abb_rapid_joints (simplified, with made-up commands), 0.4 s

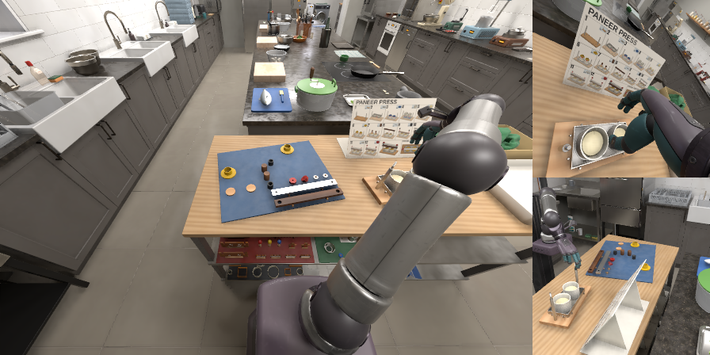R joints 42 38 -8 58 25 52 -34, 567 -431 1080, 1 0 -100, 93 -37 1, 54, tips 15 15 124, 24 83 125, 6 84 125, -10 41 65, -22 39 59. Torso joints 626. Base. Head 0 48. Camera 21 152 1511, 67 0 -74, 0 -100 0
MoveAbsJ [41.5,37.8,-7.7,57.6,24.6,52.2,-33.7], v10, fine, tool0;
g_MoveTo 54.0;
Set_thumb [15.1,14.7,124.2];
Set_index [23.7,83.4,125.0];
Set_middle [6.1,84.1,125.1];
Set_ring [-10.1,40.5,64.8];
Set_little [-21.6,39.3,58.9];
Set_torso [626.4];
Set_base [0.0,0.0,0.0];
Set_head [-0.1,47.9];

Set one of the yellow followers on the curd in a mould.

MoveAbsJ [33.4,27.0,-4.5,77.3,23.3,42.8,-35.1], v300, fine, tool0;
g_MoveTo 50.2;
Set_thumb [15.0,13.0,124.2];
Set_index [23.7,79.8,125.1];
Set_middle [6.0,79.4,125.1];
Set_ring [-10.1,40.6,66.1];
Set_little [-21.0,39.3,60.3];
Set_base [0.0,0.2,0.0];
